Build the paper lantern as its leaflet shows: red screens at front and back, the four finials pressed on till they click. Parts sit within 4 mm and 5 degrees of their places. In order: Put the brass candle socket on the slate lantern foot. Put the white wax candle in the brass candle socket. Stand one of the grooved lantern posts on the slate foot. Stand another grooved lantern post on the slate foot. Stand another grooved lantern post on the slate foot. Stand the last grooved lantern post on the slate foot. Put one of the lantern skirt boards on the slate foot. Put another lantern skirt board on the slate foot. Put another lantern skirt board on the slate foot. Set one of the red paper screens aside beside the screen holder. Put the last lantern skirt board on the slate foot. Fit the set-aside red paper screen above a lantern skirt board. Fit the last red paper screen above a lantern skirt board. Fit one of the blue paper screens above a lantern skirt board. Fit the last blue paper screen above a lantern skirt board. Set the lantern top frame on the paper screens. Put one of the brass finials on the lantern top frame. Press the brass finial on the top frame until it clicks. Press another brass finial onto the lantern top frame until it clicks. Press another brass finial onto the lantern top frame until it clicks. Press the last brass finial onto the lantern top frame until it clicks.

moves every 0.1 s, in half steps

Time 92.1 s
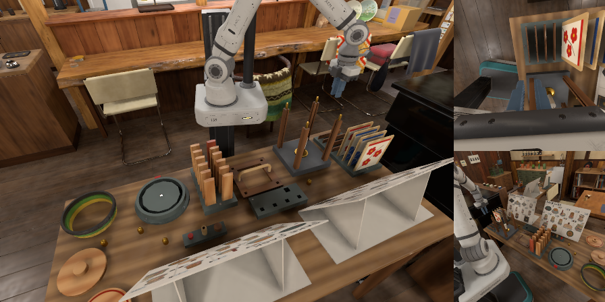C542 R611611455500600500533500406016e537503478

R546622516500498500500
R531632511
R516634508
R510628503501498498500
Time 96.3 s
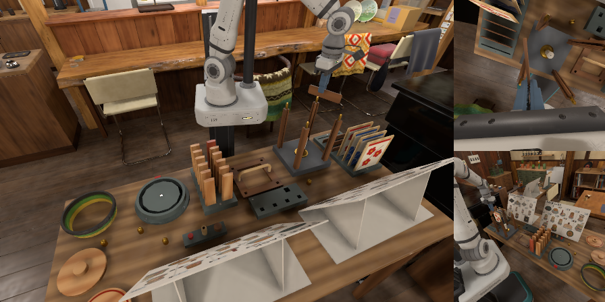C542 R589599441501600501430501429003e516496479

R394500436499548502500
R406500444499544502500
R429504455499534502500
R451508469499524502500
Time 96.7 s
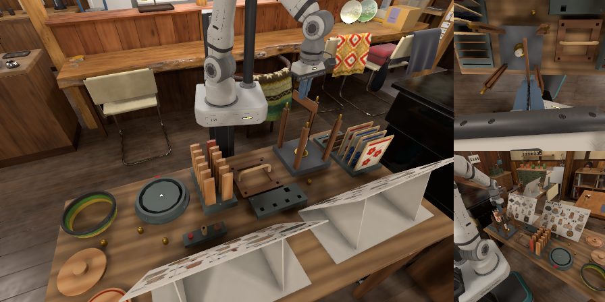C542 R567599427500600501409501459003e507494480

R474508482499514502500
R489508491
R497506498500502500500
R500502500
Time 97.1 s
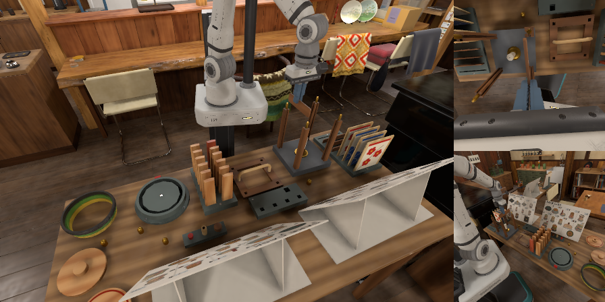C542 R563600425500600500406500465003e506494480

hold
hold
hold
R497504493500502500500
R494512490500506500500
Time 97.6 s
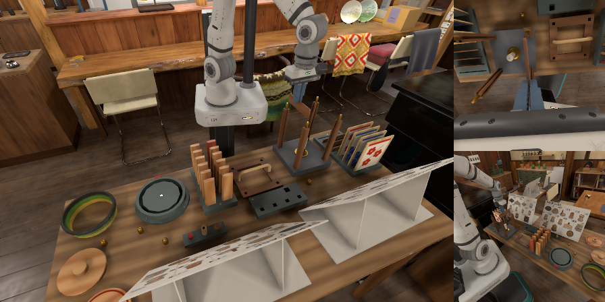C542 R563600425500600500406500466003e506494479

R496524491
R498532496
R500528500
R500522500
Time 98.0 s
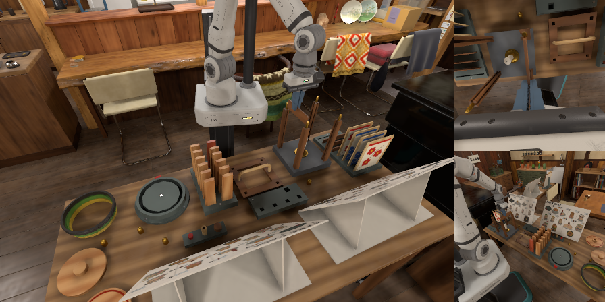C542 R563607423500600500405500468003e509494477

R500518500
R500518500
R500512500
hold
